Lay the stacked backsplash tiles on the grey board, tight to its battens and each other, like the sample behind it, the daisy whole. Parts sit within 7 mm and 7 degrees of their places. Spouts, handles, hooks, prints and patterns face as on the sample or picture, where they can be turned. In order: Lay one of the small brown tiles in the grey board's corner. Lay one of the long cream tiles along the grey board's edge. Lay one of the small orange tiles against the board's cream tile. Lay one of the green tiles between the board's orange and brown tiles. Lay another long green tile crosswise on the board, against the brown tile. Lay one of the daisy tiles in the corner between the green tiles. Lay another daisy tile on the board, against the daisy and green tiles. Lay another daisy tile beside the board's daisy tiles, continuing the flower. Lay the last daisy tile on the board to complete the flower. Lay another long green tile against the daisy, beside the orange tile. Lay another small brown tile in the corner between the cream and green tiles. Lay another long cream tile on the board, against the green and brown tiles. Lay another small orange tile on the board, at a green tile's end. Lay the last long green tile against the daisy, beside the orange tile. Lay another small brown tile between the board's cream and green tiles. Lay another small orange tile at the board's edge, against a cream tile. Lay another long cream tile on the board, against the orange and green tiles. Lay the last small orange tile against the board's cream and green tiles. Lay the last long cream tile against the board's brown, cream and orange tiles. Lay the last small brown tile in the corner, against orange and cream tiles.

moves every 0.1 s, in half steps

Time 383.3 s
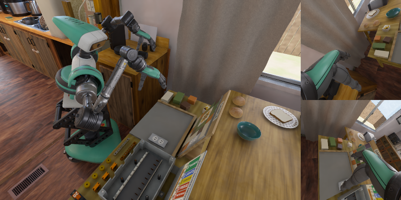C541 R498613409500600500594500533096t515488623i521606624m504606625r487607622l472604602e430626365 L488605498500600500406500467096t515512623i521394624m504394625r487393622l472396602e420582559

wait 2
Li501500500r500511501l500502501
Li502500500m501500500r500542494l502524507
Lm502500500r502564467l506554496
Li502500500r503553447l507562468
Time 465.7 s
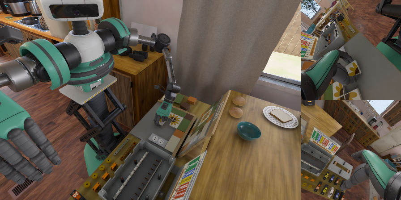C541 R441565292500600499585499448096t515488623i521606624m504606625r487607622l472604602e355567323 L513679411499600501554500584048t515485624i524422625m506422625r490458556l478458551e515594503

L500504500t500501500i500499500m500499500
Lt500501500i500498500m500498500
Lt500502500i500498500m500498500
hold
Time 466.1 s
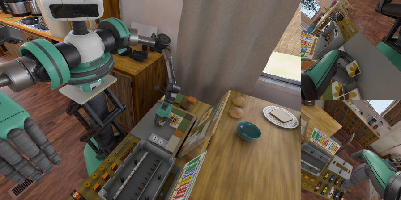C541 R441565292500600499585499448096t515488623i521606624m504606625r487607622l472604602e355567323 L513680411499600501554500584052t515487624i523420625m506420626r490458556l478458551e515595502

Lr500500501l500500501
Lr500500503l500501504
Lr500501504l500501503
Lr500502507l501502505
L500498500r500500504l501500503
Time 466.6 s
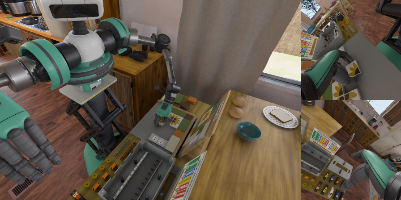C541 R441565292500600499585499448096t515488623i521606624m504606625r487607622l472604602e355567323 L513680411499600501554500584054t515488624i523419625m506419626r490459560l478460555e515594502

L500488500r500500504l500500503
L500478500500496500500t500499500r500500502l500500502
L500474500500480500500r500501503e500478515
L500476500500462500500t500501500i500498500m500498500l501500501e499472522
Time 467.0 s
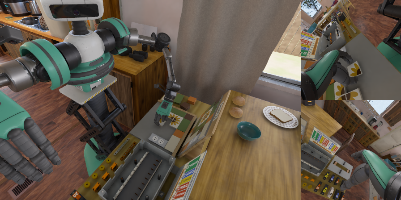C541 R441565292500600499585499448096t515488623i521606624m504606625r487607622l472604602e355567323 L513677411499600501549500587053t515488624i523419625m506419626r490459565l478460558e515592504

L500482500499448498500l501500501e498472525
L500490500499440498500
L498494501500438500500e491496525
L497496499500438500500l500501501e484522529
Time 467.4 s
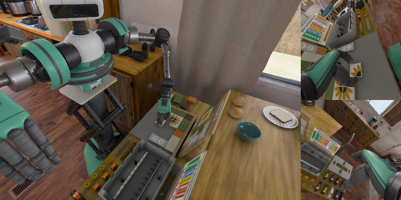C541 R441565292500600499585499448096t515488623i521606624m504606625r487607622l472604602e355567323 L513674411500600500517500599056t515489624i524418625m506418625r490460566l479460559e514588509

L499498498500434500500
L502498499499430498500
L502498499499428498500
L502500499499426498500
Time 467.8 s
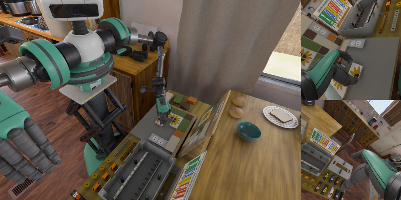C541 R441565292500600499585499448096t515488623i521606624m504606625r487607622l472604602e355567323 L513674411499600500464499593056t515489624i523418625m506418625r490460566l478461560e510595513

L501498497499426498500
L501498497499426498500
L502502499501434497500
L500510500501454497500
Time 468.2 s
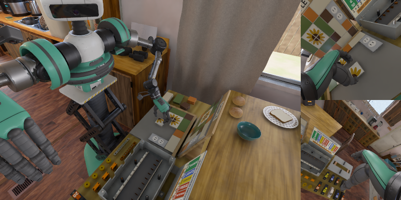C541 R441565292500600499585499448096t515488623i521606624m504606625r487607622l472604602e355567323 L513674410500600500423500564056t515489624i523418625m506418625r490460566l478461560e509604509

L500512500502474499500
L498508501500488500500
L500502500
hold
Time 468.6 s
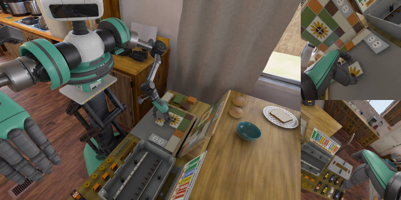C541 R441565292500600499585499448096t515488623i521606624m504606625r487607622l472604602e355567323 L513675410500600500416500554056t515489624i523418625m506418625r490460566l478461560e509606506

hold
hold
L500508500
L500518500
L498524501
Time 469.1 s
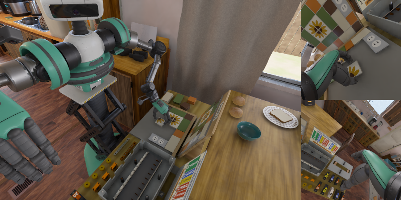C541 R441565292500600499585499448096t515488623i521606624m504606625r487607622l472604602e355567323 L513678410500600500416500554056t515489624i523418625m506418625r490460566l478461560e509607506

L498522501t500497500i500503500m500503500
L500516500t500495500i500505500m500505500
L502508499m500505500
Lt500496500i500505500m500505500
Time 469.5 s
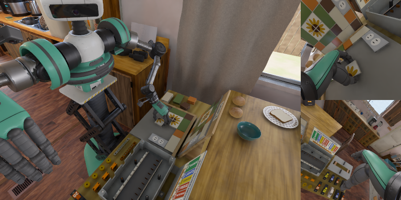C541 R441565292500600499585499448096t515488623i521606624m504606625r487607622l472604602e355567323 L513680410500600500416500554050t515487624i524422625m506422625r490460566l478461560e508608505

Lt501500500i500505500m500505500
Li500499500m500505500
Lt501495500i500501500m500502500
Lt501489499i500503500m500503499r500500497l501499498
L499490503501504502500t501484498i500506499m500504498
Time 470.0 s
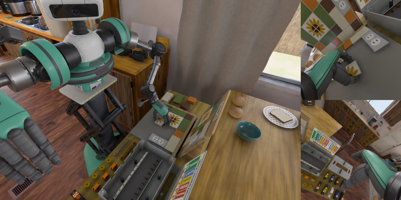C541 R441565292500600499585499448096t515488623i521606624m504606625r487607622l472604602e355567323 L513680410500600500416500555048t515486624i524423626m506423626r490460565l479461559e508608505

L501478502500512500500t500486498m500505498l501499497
L508472499500532500500t500486498i499508499m500507498r500500497l501500497
L510476498500552500500m500508499
L511482500500564500500r500500497l500500498e507454527
